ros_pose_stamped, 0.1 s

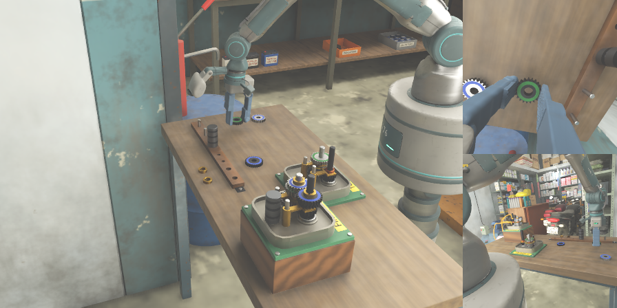R 658 -130 841, 9 2 -100, 96 26 9, 40. Base. Camera 846 1301 1567, -11 -85 -51, -99 13 0
pose: {position: {x: 0.6576, y: -0.1300, z: 0.8413}, orientation: {x: 0.607, y: 0.794, z: 0.036, w: 0.029}}
gripper: {position: 0.0398}
base: {forward: 0.0000, left: 0.0000, turn_left: 0.000}

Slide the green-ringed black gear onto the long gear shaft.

pose: {position: {x: 0.6332, y: -0.0815, z: 0.8752}, orientation: {x: 0.606, y: 0.794, z: 0.035, w: 0.027}}
gripper: {position: 0.0318}
base: {forward: 0.0002, left: 0.0001, turn_left: 0.000}
